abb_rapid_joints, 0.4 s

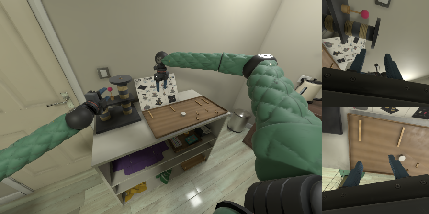R joints 107 50 -104 95 -80 89 19, 832 -322 1123, 0 0 -100, 41 -91 0, 62. L joints 58 44 -60 131 0 -56 -24, 753 48 1189, 90 -43 0, 0 0 100, 44. Torso joints 691. Base. Head -22 34. Camera 146 -35 1468, 76 -31 -57, -38 -93 0
T_ROB_R: MoveAbsJ [107.2,50.2,-103.6,94.6,-79.6,88.5,18.9], vmax, fine, tool0;
T_ROB_R: g_MoveTo 61.7;
T_ROB_L: MoveAbsJ [57.9,44.2,-59.8,131.3,0.4,-55.5,-23.6], vmax, fine, tool0;
T_ROB_L: g_MoveTo 43.8;
Set_torso [690.5];
Set_base [0.0,0.0,0.0];
Set_head [-22.2,34.1];

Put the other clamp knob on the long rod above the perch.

T_ROB_R: MoveAbsJ [103.7,57.2,-105.2,97.9,-83.4,85.0,-12.7], vmax, fine, tool0;
Set_head [-22.1,34.1];
